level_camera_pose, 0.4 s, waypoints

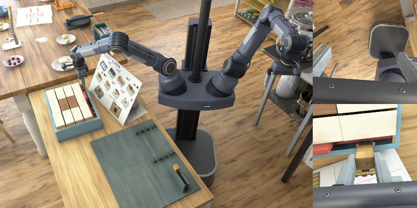R -436 1139 1372, -4 99 10, -42 -11 90, 29. L 583 858 1025, 0 100 0, -100 0 4, 110. Base. Camera 1314, 1 70 72, 100 -2 0
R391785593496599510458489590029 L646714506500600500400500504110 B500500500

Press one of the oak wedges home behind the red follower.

R391786594498600507458493590020
